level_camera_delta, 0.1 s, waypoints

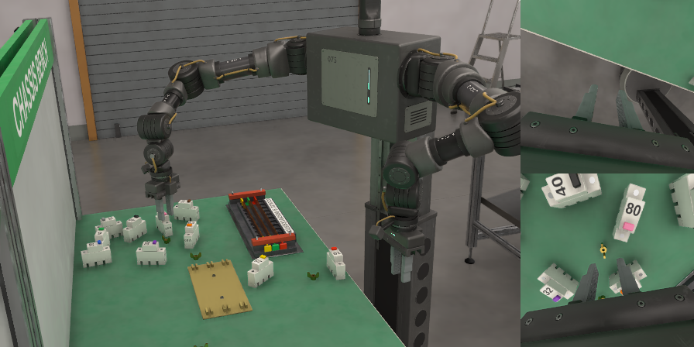R -331 797 1780, 1 100 1, 54 -1 84, 31. L 301 754 1291, 0 100 0, -36 0 93, 31. Base. Camera 895, -1 35 94, 100 4 0

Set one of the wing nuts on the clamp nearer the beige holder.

R495503495500501501500 L500500500500499500500 B500500500
